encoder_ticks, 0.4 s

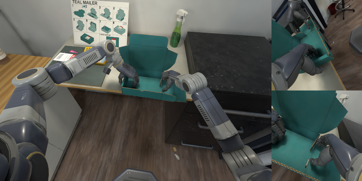R joints 33 39 -61 91 24 -63 42, 587 -83 938, 12 33 -93, 99 -3 11, 58, tips 15 10 124, 21 84 125, 4 83 125, -13 84 122, -26 83 111. L joints 28 75 -85 54 104 -71 -69, 575 123 921, 0 11 -99, -3 99 11, 52, tips 15 -13 124, 21 -80 125, 4 -80 125, -12 -81 121, -28 -83 109. Torso joints 621. Base. Head 8 52. Camera 105 9 1476, 61 9 -79, 14 -99 0
2428,2494,1360,3080,2322,1335,2524,58,15,10,124,21,84,125,4,83,125,-13,84,122,-26,83,111,2366,2900,1075,2661,3226,1235,1268,52,15,-13,124,21,-80,125,4,-80,125,-12,-81,121,-28,-83,109,621,0,0,2048,2139,2639

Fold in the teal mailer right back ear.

2351,2480,1362,3051,2209,1397,2606,58,15,10,124,21,83,125,4,84,125,-12,84,122,-28,86,109,2359,2895,1062,2652,3211,1237,1267,52,15,-14,125,21,-80,126,4,-81,125,-12,-81,121,-27,-82,109,621,0,0,2048,2138,2639
